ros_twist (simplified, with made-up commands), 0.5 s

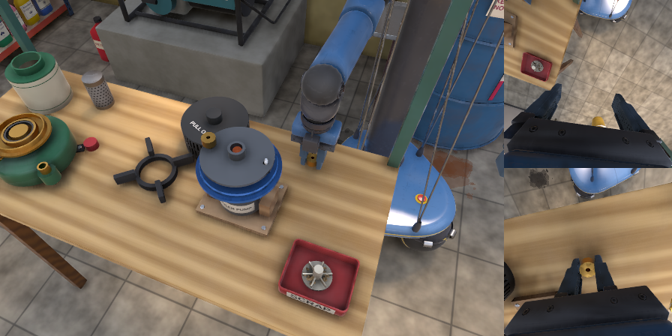R 426 -323 33, 0 1 -100, 24 97 1, 27. L 638 -38 326, 0 0 -100, 0 100 0, 94. Base. Camera 973 -350 716, -59 -13 -80, -15 99 -4

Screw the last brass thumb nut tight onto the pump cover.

right_twist: {linear: {x: 0.065, y: -0.046, z: 0.190}, angular: {x: 0.00, y: 0.00, z: 1.92}}
right_gripper: {position: 0.000}
left_twist: {linear: {x: 0.000, y: 0.000, z: 0.000}, angular: {x: 0.00, y: 0.00, z: 0.00}}
left_gripper: {position: 0.094}
cmd_vel: {linear: {x: 0.000, y: 0.000}, angular: {z: 0.000}}
